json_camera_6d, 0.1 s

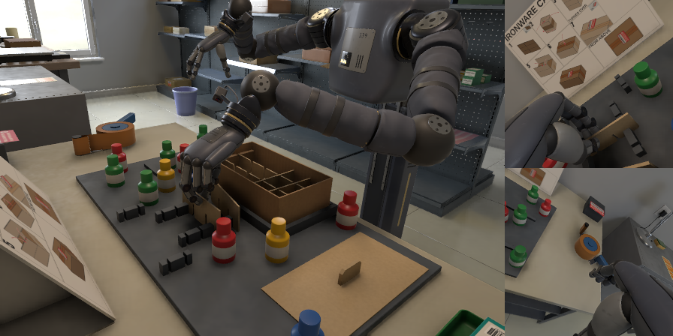R -132 -292 1120, -3 91 41, -91 15 -38, 96, tips 15 -12 123, 21 106 124, 4 106 125, -13 107 122, -28 104 102. L -97 51 655, -11 93 34, 78 -13 62, 1, tips 15 -37 124, 24 -53 125, 7 -53 125, -10 -41 66, -21 -39 60. Base. Camera 386, 3 -91 -41
{"right": {"position": [-0.132, -0.292, 1.120], "rotation": [0.409, 0.383, -0.828, -0.912, 0.146, -0.383], "gripper": 0.096, "thumb": [0.015, -0.012, 0.123], "index": [0.021, 0.106, 0.124], "middle": [0.004, 0.106, 0.125], "ring": [-0.013, 0.107, 0.122], "little": [-0.028, 0.104, 0.102]}, "left": {"position": [-0.097, 0.051, 0.655], "rotation": [-0.622, -0.336, 0.708, 0.775, -0.134, 0.618], "gripper": 0.001, "thumb": [0.015, -0.037, 0.124], "index": [0.024, -0.053, 0.125], "middle": [0.007, -0.053, 0.125], "ring": [-0.010, -0.041, 0.066], "little": [-0.021, -0.039, 0.060]}, "base": [0.000, 0.000, 0.000]}

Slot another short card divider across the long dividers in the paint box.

{"right": {"position": [-0.132, -0.292, 1.120], "rotation": [0.409, 0.383, -0.828, -0.912, 0.146, -0.383], "gripper": 0.096, "thumb": [0.015, -0.012, 0.123], "index": [0.021, 0.106, 0.124], "middle": [0.004, 0.106, 0.125], "ring": [-0.013, 0.107, 0.122], "little": [-0.028, 0.104, 0.102]}, "left": {"position": [-0.098, 0.051, 0.655], "rotation": [-0.622, -0.336, 0.707, 0.775, -0.134, 0.617], "gripper": 0.000, "thumb": [0.015, -0.041, 0.123], "index": [0.023, -0.054, 0.125], "middle": [0.006, -0.050, 0.125], "ring": [-0.010, -0.040, 0.065], "little": [-0.021, -0.039, 0.059]}, "base": [0.000, 0.000, 0.000]}
